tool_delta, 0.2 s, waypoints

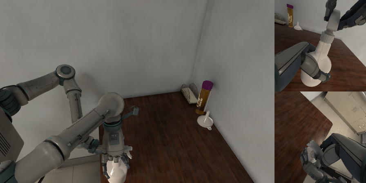R -76 625 403, -8 94 33, 13 34 -93, 13, tips 18 33 121, 20 62 123, 3 61 122, -12 57 118, -28 59 108. L -88 756 392, 37 57 -73, -89 0 -45, 77, tips 17 -1 123, 20 -92 122, 4 -93 123, -12 -93 120, -28 -89 104. Camera 868, 0 63 78, 100 1 0

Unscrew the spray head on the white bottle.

R500494500501488460487t500537479i499474491m501490497r501496499l500500500 L500502501500500501485t492458492i497518501m503523498r502509501l502502501
